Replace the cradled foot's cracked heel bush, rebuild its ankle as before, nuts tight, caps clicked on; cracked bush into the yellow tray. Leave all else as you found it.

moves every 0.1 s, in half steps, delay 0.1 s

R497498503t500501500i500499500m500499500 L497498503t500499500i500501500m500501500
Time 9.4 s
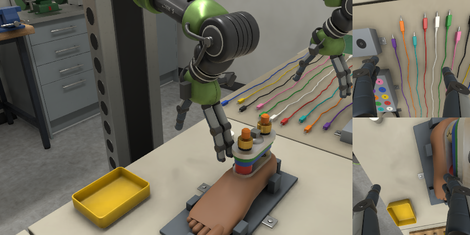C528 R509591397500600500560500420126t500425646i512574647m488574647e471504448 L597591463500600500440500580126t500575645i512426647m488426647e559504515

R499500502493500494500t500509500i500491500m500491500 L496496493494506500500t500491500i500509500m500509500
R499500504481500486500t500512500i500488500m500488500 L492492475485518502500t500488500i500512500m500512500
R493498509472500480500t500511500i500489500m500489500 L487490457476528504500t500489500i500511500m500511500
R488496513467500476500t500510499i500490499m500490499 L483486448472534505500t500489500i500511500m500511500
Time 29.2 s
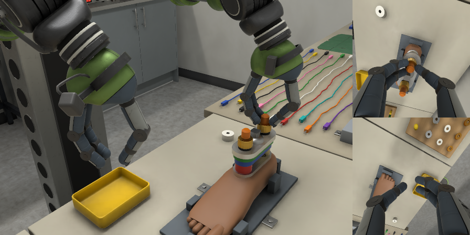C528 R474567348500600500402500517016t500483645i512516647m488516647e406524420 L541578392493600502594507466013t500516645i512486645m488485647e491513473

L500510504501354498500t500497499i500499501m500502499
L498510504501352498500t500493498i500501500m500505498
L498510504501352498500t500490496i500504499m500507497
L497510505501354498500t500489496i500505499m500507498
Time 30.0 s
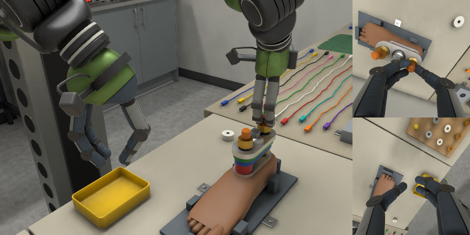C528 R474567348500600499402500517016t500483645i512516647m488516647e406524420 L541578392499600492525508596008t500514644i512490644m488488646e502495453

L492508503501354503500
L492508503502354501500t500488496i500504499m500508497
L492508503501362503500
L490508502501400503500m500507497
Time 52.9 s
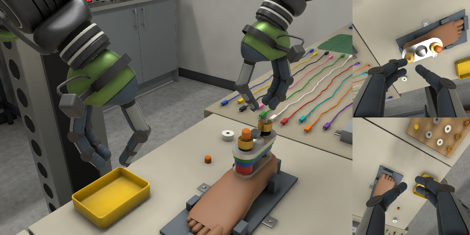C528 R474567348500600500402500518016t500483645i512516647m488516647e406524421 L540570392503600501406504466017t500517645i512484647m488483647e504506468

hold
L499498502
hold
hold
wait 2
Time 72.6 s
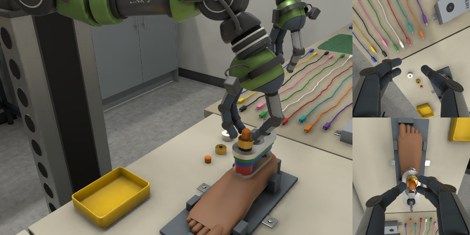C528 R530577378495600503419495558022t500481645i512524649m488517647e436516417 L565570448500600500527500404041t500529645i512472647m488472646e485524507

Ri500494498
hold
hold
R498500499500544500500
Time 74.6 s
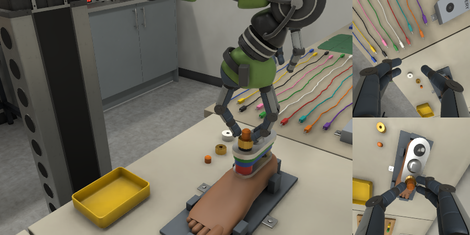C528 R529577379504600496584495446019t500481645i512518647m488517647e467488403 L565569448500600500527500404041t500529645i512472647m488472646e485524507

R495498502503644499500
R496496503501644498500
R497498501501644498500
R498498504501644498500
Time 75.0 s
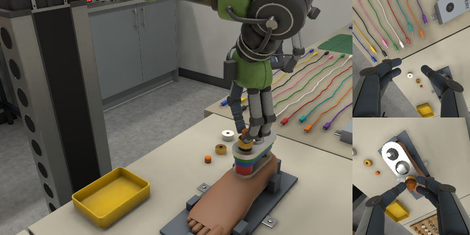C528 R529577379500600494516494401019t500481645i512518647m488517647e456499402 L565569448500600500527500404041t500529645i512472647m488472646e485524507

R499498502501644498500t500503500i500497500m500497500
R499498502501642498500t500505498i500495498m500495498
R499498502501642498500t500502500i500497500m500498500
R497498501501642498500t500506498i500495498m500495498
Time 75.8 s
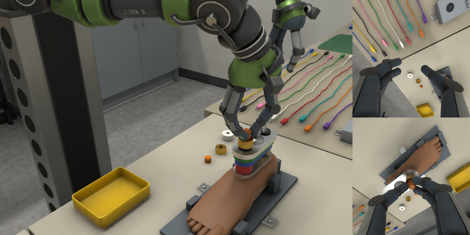C528 R529576378495600500400495493010t500485645i512513646m488513646e436515414 L565569448500600500527500404041t500529645i512472647m488472646e485524507

R500512500499558502500
R499514502i500501500m500501500
R499516502499502502500
R496516503499464502500i500499500
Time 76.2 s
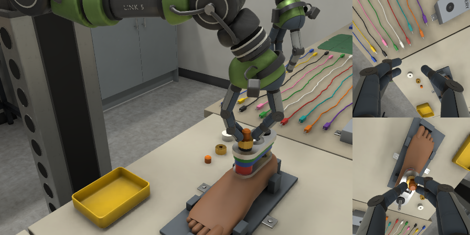C528 R529577378494600501402494518014t500484646i512515647m488515646e436515415 L565569448500600500527500404041t500529645i512472647m488472646e485524507

R495516504501420503500
R495514504502382501500m500499501
R496512503502364501500
R496512503501356498500t500501500m500501502
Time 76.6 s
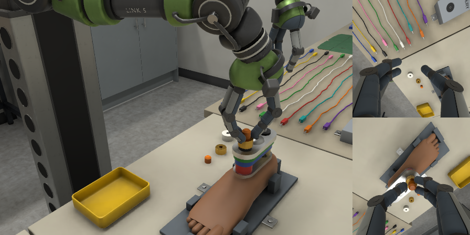C528 R529577379493600497407492465013t500484646i512514647m488514645e439513412 L565569449500600499527499404041t500529645i512472647m488472646e485524507

R496512503501354498500
R496512503504352497500m500501503
R495512502504352500500
R495512502504354500500
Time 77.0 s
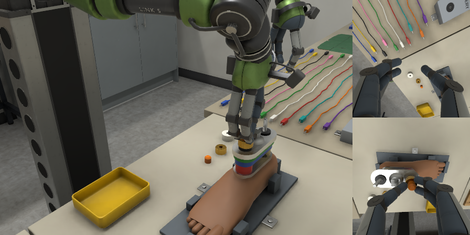C528 R529577379497600492463492407013t500484646i512514647m488513645e449506406 L565569449500600499527499404041t500529645i512472647m488472646e485524507

R495512502504354500500m500503503
R494512504504354500500t500502499
R494512504504352502500t500503499m500505504
R494512504504354502500
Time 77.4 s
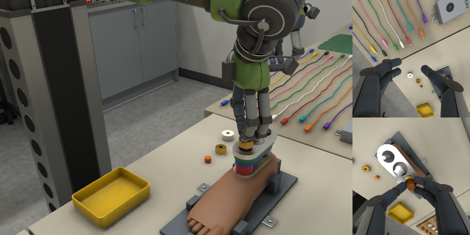C528 R529577378503600493544492410013t500483646i512514647m488511645e460495402 L565569448500600500527500404041t500529645i512472647m488472646e485524507

R492512503503354504500t500504499m500507504
R491514504503354504500
R489514503503354504500m500508504
R489512503503386504500t500505499m500509504
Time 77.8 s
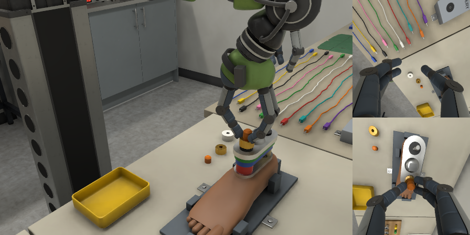C528 R529577378507600497596492472013t500483645i512514647m488511646e468488404 L565569449500600499527499404041t500529645i512472647m488472646e485524507

R489512503503432504500
R489514503503472504500m500510505
Rt500504500
Rm500510505
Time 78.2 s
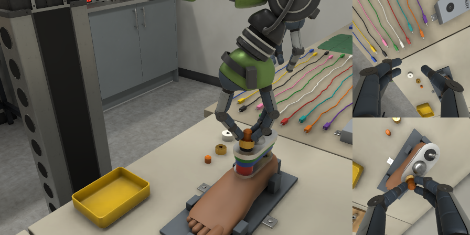C528 R529577378507600499600493501011t500485645i512514647m488512646e467490407 L565569449500600499527499404041t500529645i512472647m488472646e485524507

R491514504
R493514505504484502500m500511504
R494514504504444502500
R495516502504400502500t500501500m500511504
R495514502501370503500t500501499m500512504
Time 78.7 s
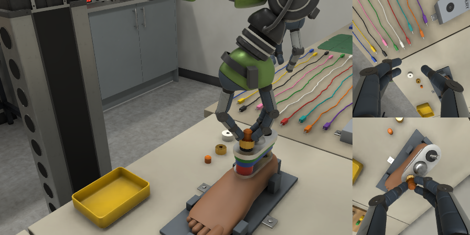C528 R529577378507600500598493517010t500486646i512514647m488513646e464494409 L565569449500600500527499404041t500529645i512472647m488472646e485524507

R495514502501358503500
R495514502500354504500
R496514503500354504500m500513505
R496514503500354504500t500500501m500514504
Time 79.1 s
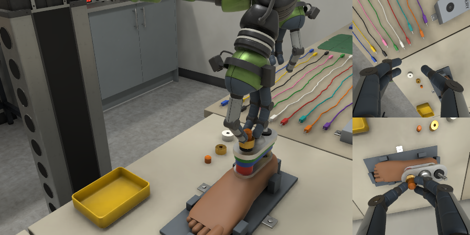C528 R529577378505600505556493583012t500486645i512515647m488515647e454505415 L565569448500600500527500404041t500529645i512472647m488472646e485524507

R496512503499354502500t500499501m500499499
R496512503499354502500m500494497
R495512504499354502500t500498501i500498499m500493497
R495512504500354500500t500497501
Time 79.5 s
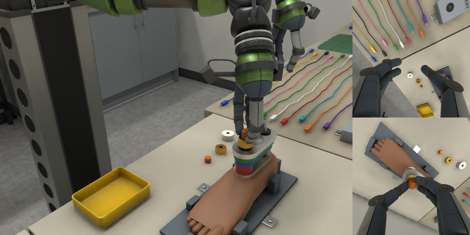C528 R530577378499600506476494597013t500487645i512516647m488518648e443512417 L565569448500600500527500404041t500529645i512472647m488472646e485524507

R496508503500368500500t500493501i500501499m500500499
R495498502499410497500t500492502
R496490500497468496500t500492502
R496486500497540496500t500495501i500501500
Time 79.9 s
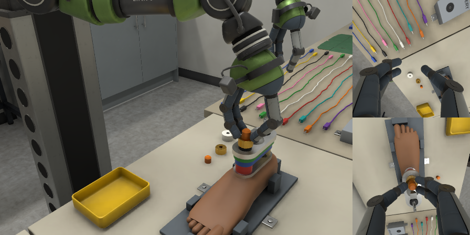C528 R529577378495600503421494561018t500481646i512517646m488517646e437516417 L565569448500600500527500404041t500529645i512472647m488472646e485524507

R495490502498594499500t500499500
R495496502500628500500t500502499
R496498500498640499500
R498498499498644499500
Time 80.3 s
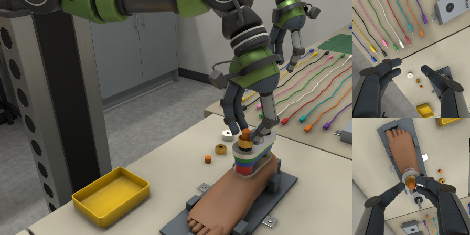C528 R529576378498600505461495592020t500480646i512517646m488517646e442513418 L565569448500600500527500404041t500529645i512472647m488472646e485524507

R496498498498644499500
R496496498498644499500t500501500
R496496500499644502500
R495496502499644502500
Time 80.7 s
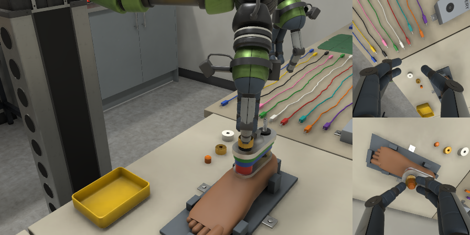C528 R529576378503600504542495590019t500481645i512517646m488517646e454505415 L565569448500600500527500404041t500529645i512472647m488472646e485524507

R495496502499642502500
R495498502499642502500
R495498502500642500500
R495496502500644500500
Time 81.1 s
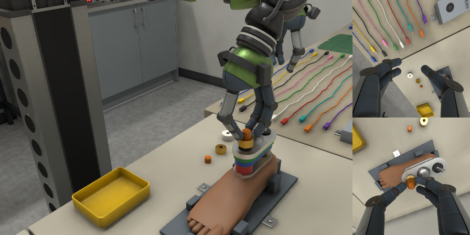C528 R529576378505600501595495530018t500481645i512517646m488517646e465493409 L565569448500600500527500404041t500529645i512472647m488472646e485524507

R495496502500644500500
R495496502502644501500
R495496502502644501500
R496498503502644501500
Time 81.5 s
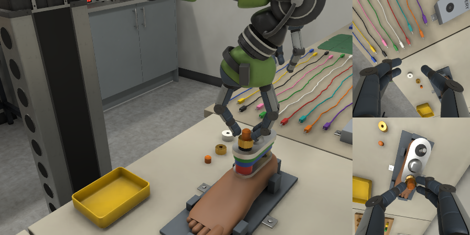C528 R529576379504600497586495449018t500481645i512517646m488517646e466489402 L565569448500600500527500404041t500529645i512472647m488472646e485524507

R496498503501644498500
R496498503501644498500
R496498503501642498500
R496496503501642498500
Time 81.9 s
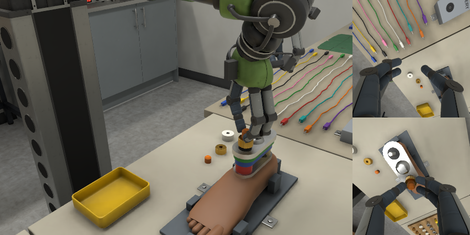C528 R529576379501600495520495402018t500481645i512517646m488517646e455500403 L565569448500600500527500404041t500529645i512472647m488472646e485524507

R499498502501644498500t500501500
R499498502501644498500t500509497i500494498m500493498
R499498502501644498500t500503500i500497500m500497500
R497498501501642498500t500510497i500492498m500492498
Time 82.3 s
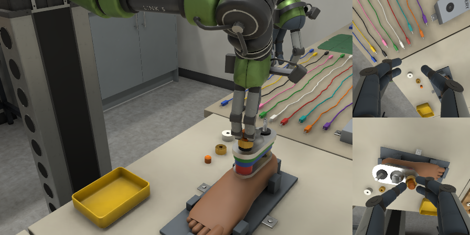C528 R529576379497600496440495420012t500485644i512515645m488515646e443510408 L565569448500600500527500404041t500529645i512472647m488472646e485524507

R498498499501642498500t500517492i500487495m500487495
R498500499499642497500t500498501i500501501m500502501
R499500497499630497500i500504502
R498506499498588499500t500496502i500505502m500506502
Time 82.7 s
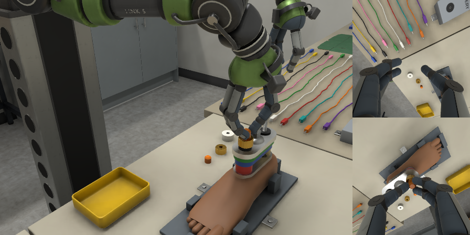C528 R529576378495600500401495490007t500487644i512511645m488511645e436515414 L565569449500600500527500404041t500529645i512472647m488472646e485524507

R498514499499544502500t500497502i500504502
R497516501t500499501i500501501m500501501
R498512499m500499500
Rt500501500m500499500
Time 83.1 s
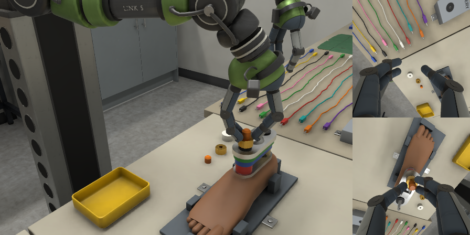C528 R530577378495600501402494518015t500483646i512516647m488516647e436515415 L565569448500600500527500404041t500529645i512472647m488472646e485524507

Rt500501499i500499499
Rm500498500
Rt500501499i500498499
hold
Ri500499500m500499500
R496508503500468500500t500504499i500497499m500496499
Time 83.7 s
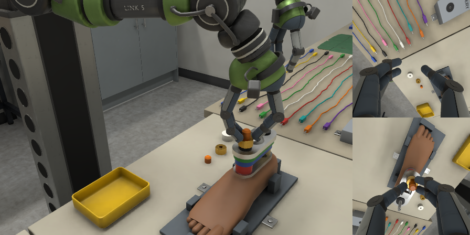C528 R530578378494600501402494518014t500484645i512515647m488516647e436515415 L565569448500600500527500404041t500529645i512472647m488472646e485524507

R496508503499426502500t500505499i500496499m500495499
R495508504499386502500
R494508504502364501500t500505498m500496499
R495508502503356499500
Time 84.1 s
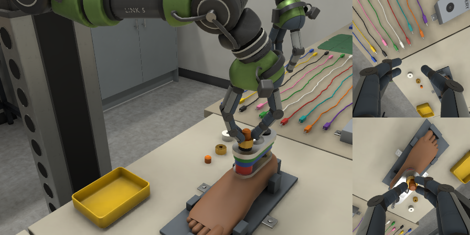C528 R529578379493600497403493477013t500485645i512515646m488515646e439513412 L565569449500600500527500404041t500529645i512472647m488472646e485524507

R495508502503354499500
R495508502503354499500
R495506502503354499500
R495506502502354501500
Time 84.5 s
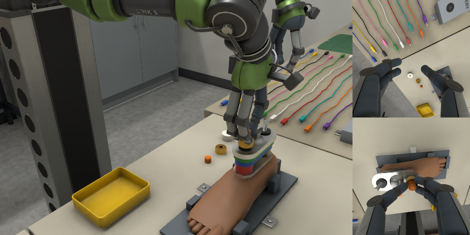C528 R529578379497600493451492413013t500484645i512515646m488515646e448506406 L565569449500600499527499404041t500529645i512472647m488472646e485524507

R493506501502354501500
R493506501504354502500
R493506501504354502500
R493506501503354504500t500505499
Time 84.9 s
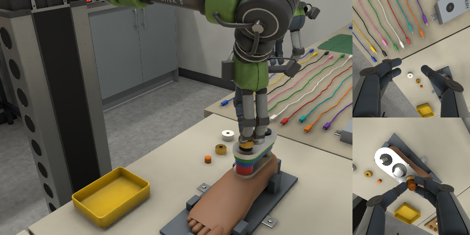C528 R529578379503600493532492406013t500484645i512514646m488514646e460496402 L565569448500600500527500404041t500529645i512472647m488472646e485524507

R493506501501354503500
R493506501501354503500
R493506501501354503500
R494506499501354503500
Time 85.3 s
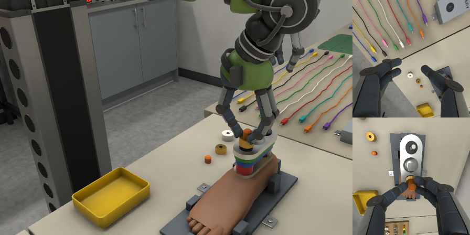C528 R529577378507600497591492460013t500484645i512514646m488514646e467489404 L565569448500600500527500404041t500529645i512472647m488472646e485524507

R494508499501354503500
R496508500501354503500
R496506500499354502500
R496506500499354502500
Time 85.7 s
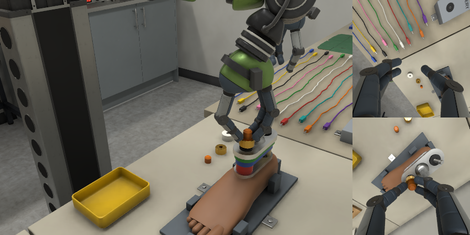C528 R529577378507600503591493541013t500484645i512514646m488514646e461497411 L565569448500600500527500404041t500529645i512472647m488472646e485524507

R497508501499354502500
R497508501499354502500
R497506501497354501500
R497508501497354501500t500505499i500496499m500497499
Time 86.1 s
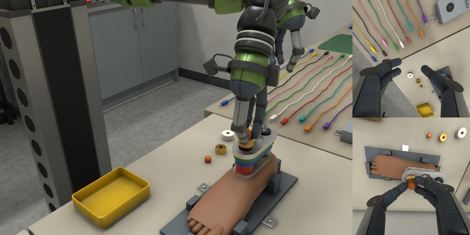C528 R529577378502600507531493595012t500485645i512515646m488514646e450508416 L565569448500600500527500404041t500529645i512472647m488472646e485524507

R499508502498354499500t500506498i500495498m500496499
R498508504500354500500i500494498
R496508503500354500500t500507498m500495498
R497500501498384499500t500505498i500495498m500496498
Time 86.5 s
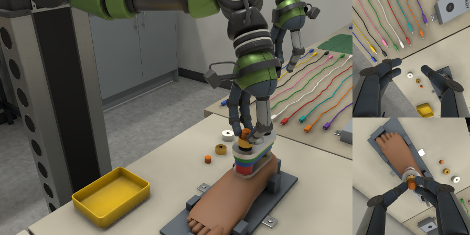C528 R529577378496600506450493586011t500486644i512515646m488514646e440514417 L565569448500600500527500404041t500529645i512472647m488472646e485524507

R497490501497428496500t500501500i500498499m500499499
R496486500497498496500t500496501i500501500m500502500
R494488499497564496500t500494502i500503501m500504501
R494492499498612499500t500494502
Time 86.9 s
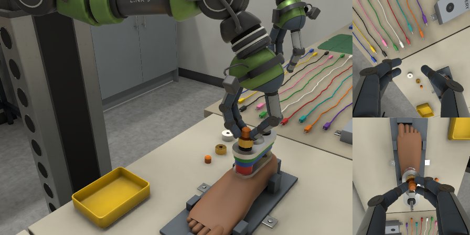C528 R529576378496600503424495565013t500485644i512515646m488515646e437516418 L565569448500600500527500404041t500529645i512472647m488472646e485524507

R496496500498634499500t500497501
R498496499498642499500t500499500i500501500
R497498501498644499500
R496498498498644499500
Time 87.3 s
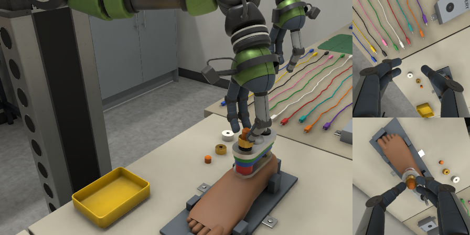C528 R529576378500600505489495599019t500481646i512518647m488517647e446511418 L565569448500600500527500404041t500529645i512472647m488472646e485524507

R496498500499644502500
R496498500499644502500
R495496502499644502500
R495496502499642502500
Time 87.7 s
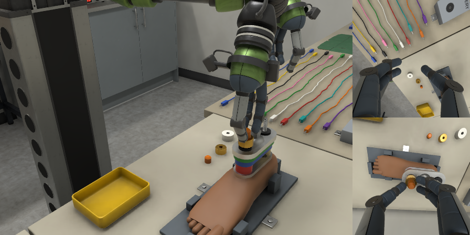C528 R529576378503600503567495574019t500481645i512518647m488517647e459501413 L565569448500600500527500404041t500529645i512472647m488472646e485524507

R495496502500642500500
R495496502500642500500
R495496502500644500500
R495496502502644501500
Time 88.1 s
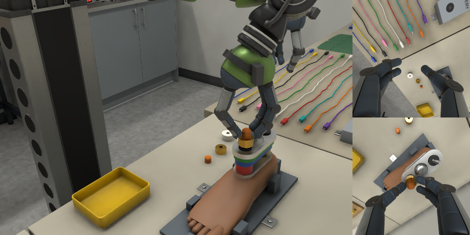C528 R529576379505600500600495501019t500481645i512518647m488517647e467490406 L565569448500600500527500404041t500529645i512472647m488472646e485524507

R495496502502644501500
R495496502502644501500
R495498502500644500500
R495498504502614501500
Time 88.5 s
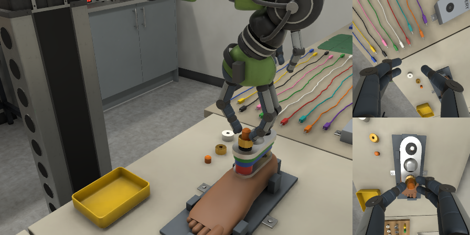C528 R529576379503600496567495426019t500481645i512518647m488517647e463493402 L565569448500600500527500404041t500529645i512472647m488472646e485524507

R494498504503570499500
R496496503
hold
hold
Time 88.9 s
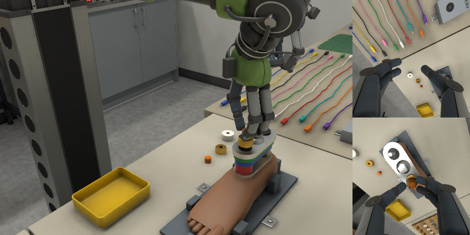C528 R529575379501600496532496405019t500481645i512518647m488517647e458497402 L565569448500600500527500404041t500529645i512472647m488472646e485524507

hold
R497500501498546499500
R498500499498592499500
R497500501500628500500
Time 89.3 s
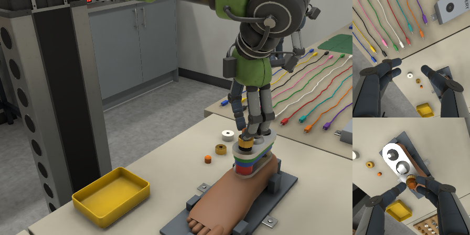C528 R529576379501600495520495402019t500481645i512518647m488517647e455500403 L566570448500600500527500404041t500529645i512472647m488472646e485524507

R499496502501640498500t500503500i500497500m500497500
R499496502501642498500t500507498i500494498m500494498
R499498502501644498500t500503500i500497500m500497500
R498498499501644498500t500508497i500493498m500493498
